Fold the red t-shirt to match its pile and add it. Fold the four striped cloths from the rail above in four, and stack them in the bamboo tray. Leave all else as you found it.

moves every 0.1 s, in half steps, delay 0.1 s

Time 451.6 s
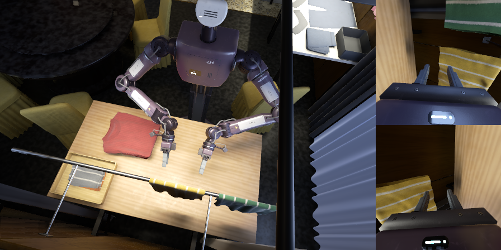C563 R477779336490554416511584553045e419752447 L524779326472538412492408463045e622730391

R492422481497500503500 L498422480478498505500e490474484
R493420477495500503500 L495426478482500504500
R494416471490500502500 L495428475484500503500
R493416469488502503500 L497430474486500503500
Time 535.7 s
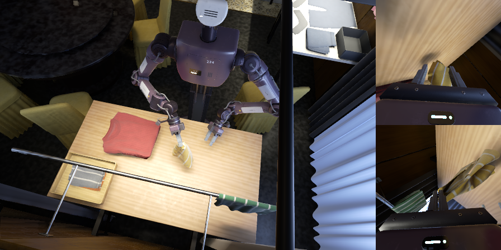C563 R498778363529562427508574566003e434769471 L542831390459564435537447424055e631747411

hold
hold
hold
hold
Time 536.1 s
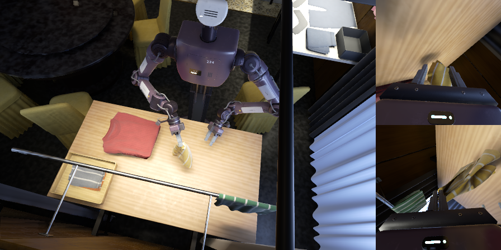C563 R498778363529562427508574566003e434769471 L542831390459564435537447424055e631747411

hold
hold
hold
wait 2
R497496505492490510500 L500494498500502502500
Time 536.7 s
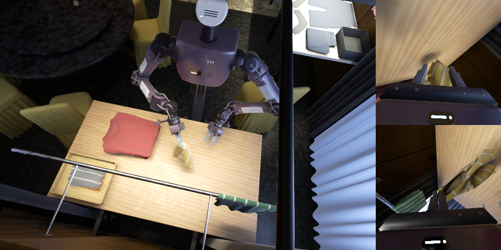C563 R498778363529562427508574566003e434769471 L542831390459564435537447424055e631747411

R495494507486480519500 L499488494503506503500
R493494508482476522500 L499486494502506502500
R493492508482476520500 L499488494502506502503
R493494508482476522500 L499488494503506503500
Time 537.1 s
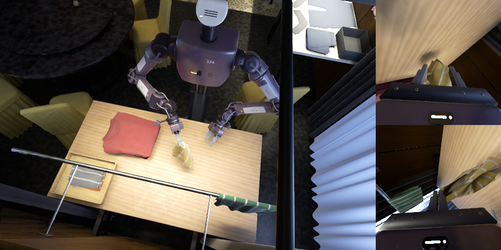C563 R498778364530559425491580560003e428765472 L542829388456564437535448422055e633744410

R493494508482478522500 L499486494503508503500
R493494508482478522500 L499486494502508502500
R493494508482476522500 L501488494502506502500
R493492508482476520500 L499488494501506504500
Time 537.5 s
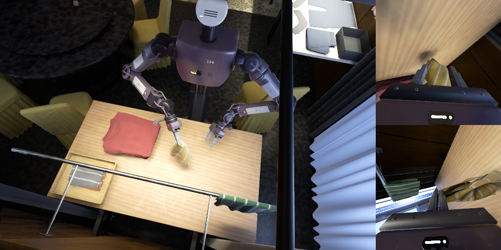C563 R496777365534555423468583545003e421760475 L542826386451565441532451419058e636739410

R493492508482478520500 L499488494501506504500
R493494508482478522500 L499486494502506502500e509476494
R493494508482476522500 L501486494502508502504
R493496508482476522500 L500488492503508503500
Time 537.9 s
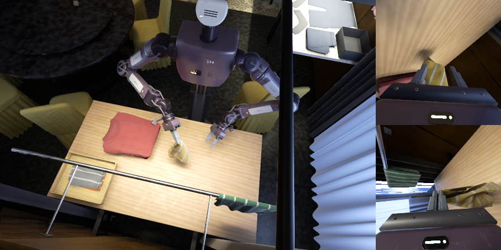C563 R495775366539550423447581526003e415754477 L542824385447564444529453417058e638734410

R493496508482478522500 L501488494503506503500
R493494508482478520500 L499486494502506502500
R493492508482476520500 L499486494500506502500
R493494508482478522500 L501488494500506502500
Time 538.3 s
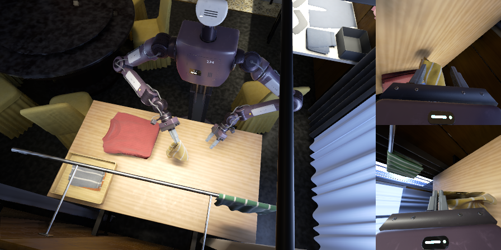C563 R493774367545547424431572504003e411748478 L542821383443564449526455415062e641730410

R493494508482478522500 L498488492503506503500
R495494507482476522500 L501486494503508503500
R493494506484476522500 L501486494502508502504
R493494508484478522500 L501488494502506502500
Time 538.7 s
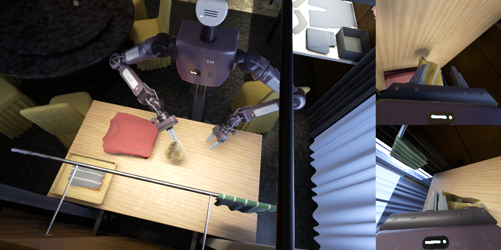C563 R492773368550545426421558482003e408743478 L542818381439564453522456413062e643726411

R493494508482478522500 L499488494503506503500
R495492507482476522500 L499486494503506503500
R493492508482476522500 L501486494500506502500
R493494508482478522500 L501488494500506502500
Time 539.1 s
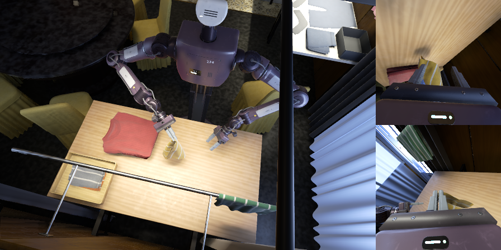C563 R490772369555545430417540460003e405738478 L541816379436564457519459411066e645723412

R493496508482478522500 L501488494502506502500
R493494508482476522500 L501486494503508503500
R493494508484476520500 L499486494503508503503
R493494508482478520500 L500488492502506502500
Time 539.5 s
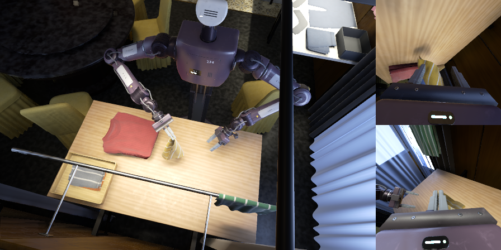C563 R489771370560545434421519442003e403734478 L541813377433563461515460409066e646720413

R495494507482478522500 L501488494502506502504
R493492508482478522500 L501486494503506503500
R493494508484478520500 L501488494500506502500
R497496507490486512500 L500492498500504502500
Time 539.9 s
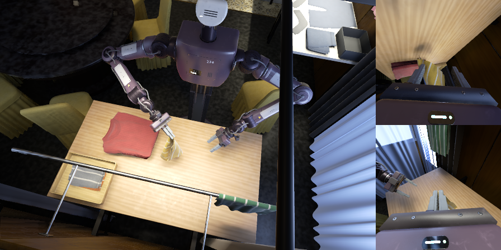C563 R487770371563547438431498428003e401730477 L541810375430562466511463408070e647718414

hold
hold
hold
hold
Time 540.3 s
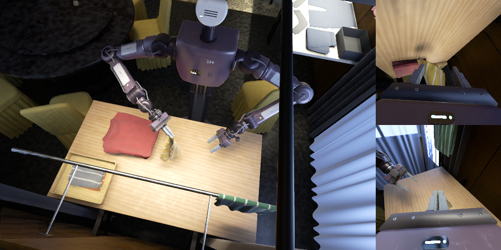C563 R487769372564548440436491424003e401729477 L541809374428562467510463408070e647718414

hold
hold
hold
R502498502
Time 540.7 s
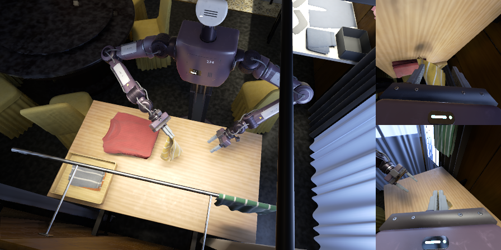C563 R487769372564548440436491424003e401729477 L541809374429562467510463408070e647718414

hold
hold
hold
hold
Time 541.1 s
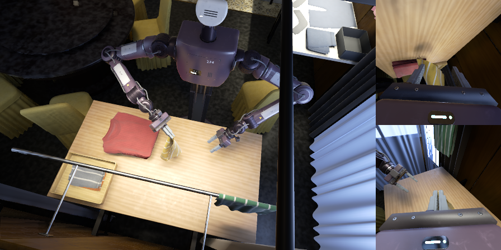C563 R487769372564548440436491424003e401730476 L541809374429562467510463408070e647718414

hold
hold
hold
hold
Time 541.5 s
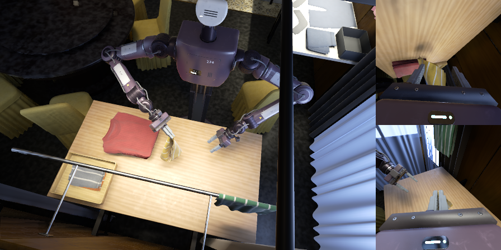C563 R487769372564548440436491424003e401730476 L541809374428562467510463408070e647718414

hold
hold
hold
hold
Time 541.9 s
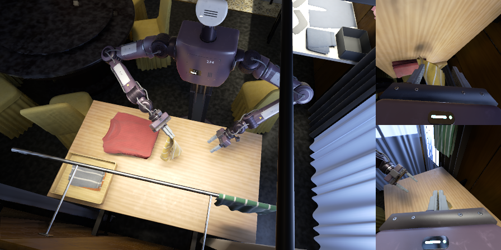C563 R487769372564548440436491424003e401730476 L541809374428562467510463408070e647718414

hold
hold
hold
hold
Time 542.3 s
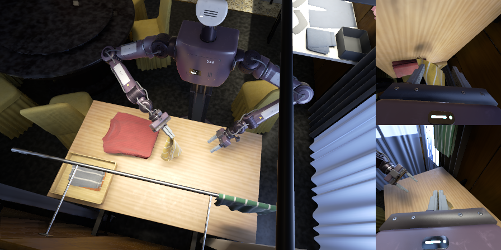C563 R487769372564548440436491424003e401730476 L541809374429562467510463408070e647718414

hold
hold
hold
hold
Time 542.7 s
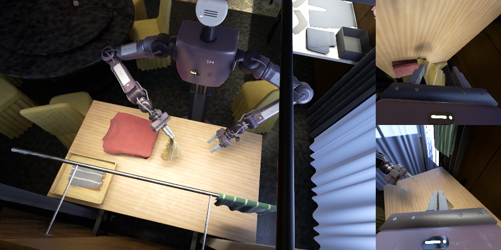C563 R487769372564548440436491424003e401730476 L541809374428562467510463408070e647718414

hold
hold
hold
hold
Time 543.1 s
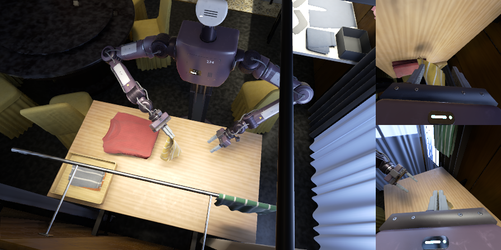C563 R487769372564548440436491424003e401730476 L541809374429562467510463408070e647718414

hold
hold
hold
L502500502500502498500
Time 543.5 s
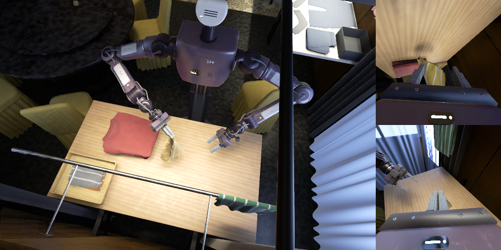C563 R487769372564548440436491424003e401730476 L541809374429562467510463408070e647718414

R503500503500498500500 L505498493499512496500
R505500505500496500500 L507496484499524494500
R512500508500492500500 L506498482501528494500
R519502510500488500500 L506498482501528494500
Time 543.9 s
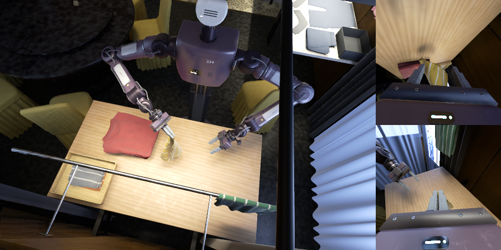C563 R488770372566548442438491422003e401730476 L542809372427564476497462407070e647716413

R523502513500486500500 L506496482500528492500
R526504515498482500500 L506496482500528492497e486488472
R530504518498478500500 L504496483501528494497e481490467
R533504520500476500500 L501496485501530494500e476494464
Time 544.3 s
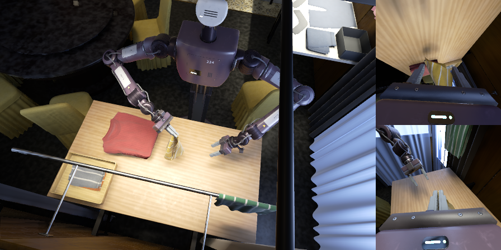C563 R494771375572548450448491415003e402733473 L544809368427568492475463410070e644715409

R535504519500476500500 L499496484498528492500e471494459
R539506520500474500500 L499496484498528492500
R540506522500474500500 L497496486500528492500
R540504522500474502500 L493498485500528492500
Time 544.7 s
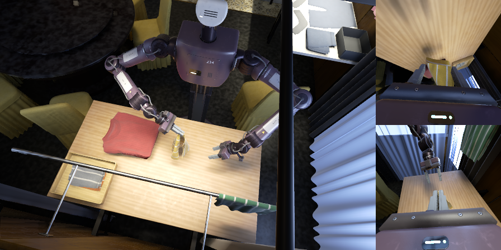C563 R502772378581548465465491407003e405738467 L544808364431572508454465418067e639713401

R537506521500474502500 L491498486501528494500
R535506519500476500500 L489496488501528494500
R530504518500478500500 L487496488498528492500
R526502517500480500500 L485496487498528492497
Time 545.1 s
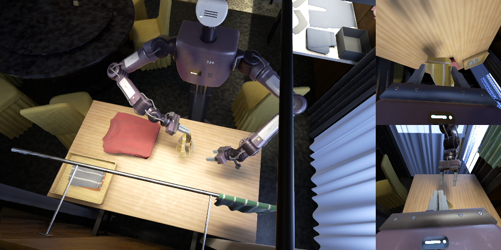C563 R510774382585548481483491402003e408743459 L541808360438575522436468430067e630711392

R523502513500484500500 L483496487500528492500
R519502510500488500500 L483496487500528492500
R512502510500490500500 L483496489500528492500
R508500507 L483496489499526494500
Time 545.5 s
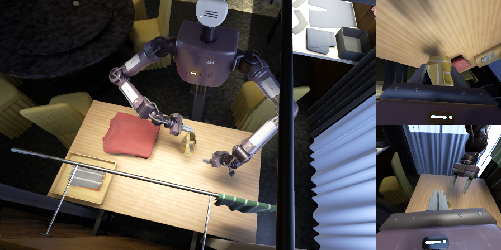C563 R515774385587548491495491401003e411745453 L538807356449579535420472446064e618708383

R503498505500498500500 L489496494499516496500
hold
R501498504
hold
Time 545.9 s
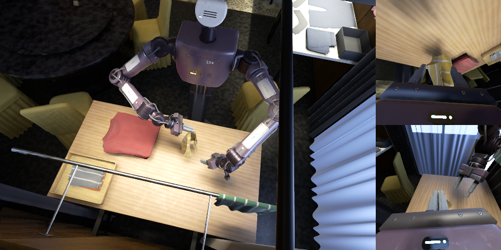C563 R515774385587548493497491400003e412745452 L536807355455580540415474455064e609707379

hold
hold
hold
R498500500
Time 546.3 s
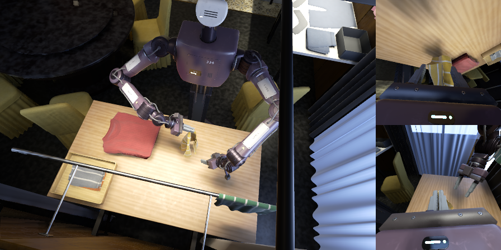C563 R516774385587548493497491400003e412745452 L536807355455580539415474454064e609707379

hold
hold
hold
hold
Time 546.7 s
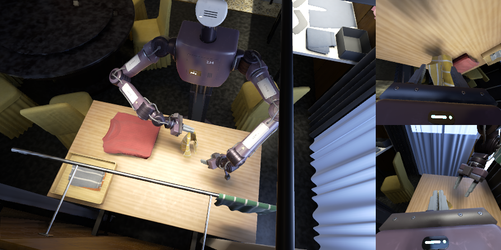C563 R515775385587548493497491400003e412745452 L536807355455580539415474454064e609707379

hold
hold
hold
hold
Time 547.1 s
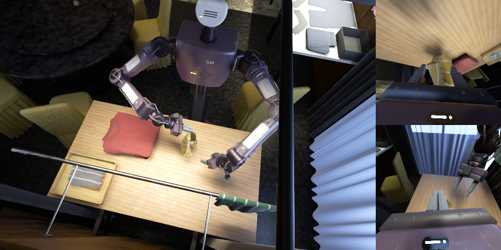C563 R515775385587548493497491400003e412745452 L536807355455580539415474454064e609707379

hold
hold
hold
hold
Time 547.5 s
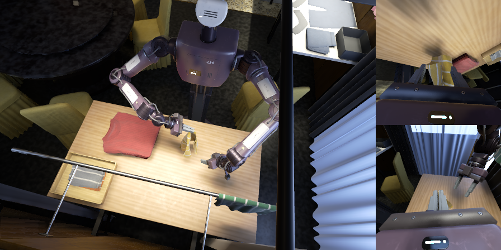C563 R515775385587548493497491400003e412745452 L536807355455580539415474454064e609707379

hold
hold
hold
hold
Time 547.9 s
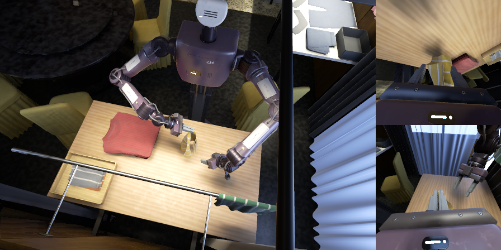C563 R515775385587548493497491400003e412745452 L536807355455580539415474454064e609707379

hold
hold
hold
hold
